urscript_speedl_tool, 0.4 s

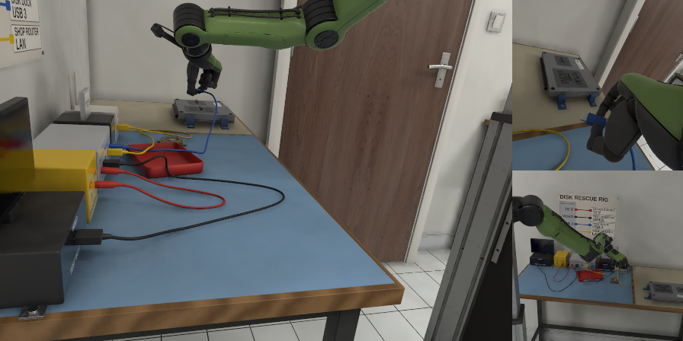R -137 146 983, -13 95 26, 41 -19 89, 4, tips 18 33 106, 18 59 109, 7 45 62, -10 43 56. Base. Camera 268, 3 33 95, 100 -10 0

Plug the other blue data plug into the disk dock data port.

speedl(in_tool([-0.001, -0.003, -0.002, 0.00, 0.00, 0.00]), a=5)
rq_move(255)
set_thumb([0.000, 0.000, 0.000])
set_index([0.000, 0.000, 0.000])
set_middle([0.000, 0.000, 0.000])
set_ring([0.000, 0.000, 0.000])
set_base([0.000, 0.000, 0.369])
